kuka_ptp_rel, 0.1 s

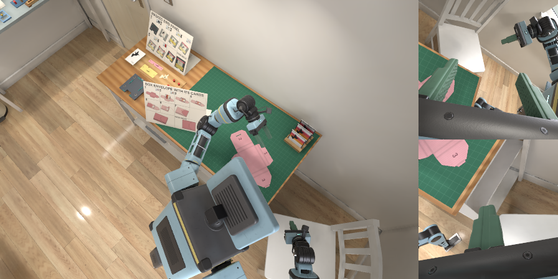R joints 100 62 -58 125 -85 63 -5, 476 -161 986, 28 64 -72, 91 -42 -2, 0. L joints 113 48 -33 90 -61 93 9, 513 229 1209, 14 -83 -54, -76 -44 49, 80. Torso joints 360. Base. Camera 113 -145 2399, 12 39 -91, 91 -42 -6

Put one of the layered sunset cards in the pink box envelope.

R: PTP_REL {A1 0.65, A2 -1.21, A3 0.13, A4 0.23, A5 1.12, A6 1.15, A7 -1.51}
